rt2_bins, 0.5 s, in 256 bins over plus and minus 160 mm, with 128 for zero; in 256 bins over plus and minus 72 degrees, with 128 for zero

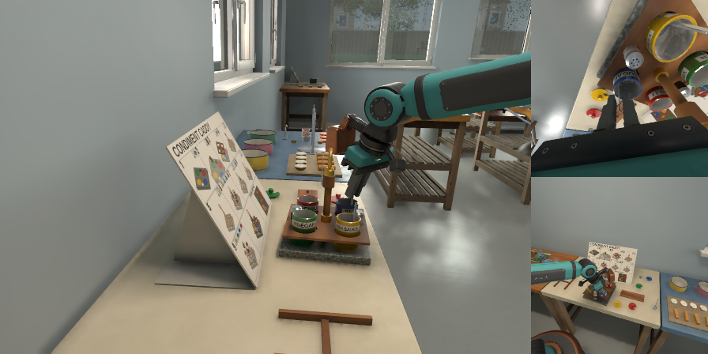R 471 -271 107, 25 -23 -94, 67 74 0, 12. Camera 503 576 408, 20 -93 -31, -98 -21 1

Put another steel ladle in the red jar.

0 132 120 158 127 127 131 227
